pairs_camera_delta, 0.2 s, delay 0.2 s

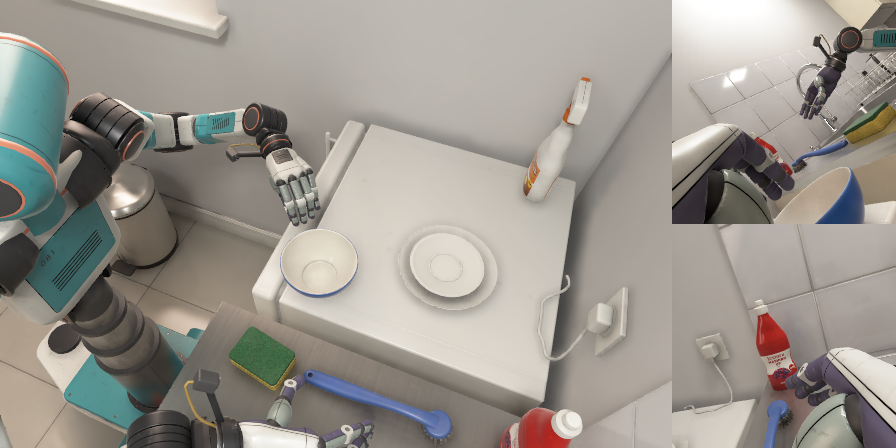R -7 244 651, 52 -22 82, 82 40 -41, 93, tips 15 -10 122, 21 103 119, 4 105 123, -13 105 119, -28 101 98. L -80 -14 950, 27 94 20, -29 -12 95, 34, tips 15 -23 122, 21 -72 123, 4 -72 123, -13 -72 119, -28 -74 108. Camera 1715, 1 -58 -81

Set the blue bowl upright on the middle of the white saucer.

R: position x=+0 y=+0 z=+0 | L: position x=+7 y=+33 z=+21 rotation rx=+0.0 ry=+0.0 rz=-0.1 grip=+1 thumb thumb_x=+0 thumb_y=+0 thumb_z=+0 index index_x=+0 index_y=+0 index_z=+0 middle middle_x=+0 middle_y=+0 middle_z=+0 ring ring_x=+0 ring_y=+0 ring_z=+0 little little_x=+0 little_y=+0 little_z=+0
